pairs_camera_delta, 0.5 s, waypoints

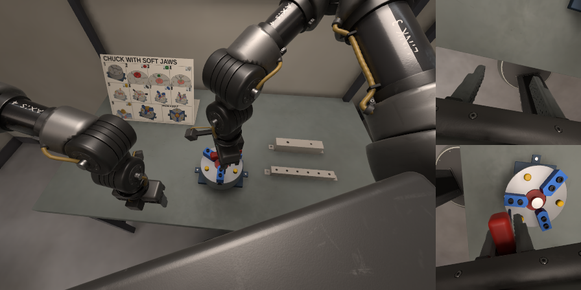R 15 51 538, -4 57 82, -23 -81 55, 17. L -199 170 535, 0 56 83, 100 8 -5, 69. Base. Head -17 56. Camera 1510, 0 -57 -83

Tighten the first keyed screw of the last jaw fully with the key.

R: position x=+0 y=+1 z=-2 rotation rx=-0.2 ry=-31.5 rz=-46.9 grip=-17 | L: position x=+0 y=+0 z=+0 rotation rx=+0.4 ry=+0.1 rz=-0.1 | base forward=+0 left=+0 turn_left=+0.0 | head pan=+0.7 tilt=-0.1
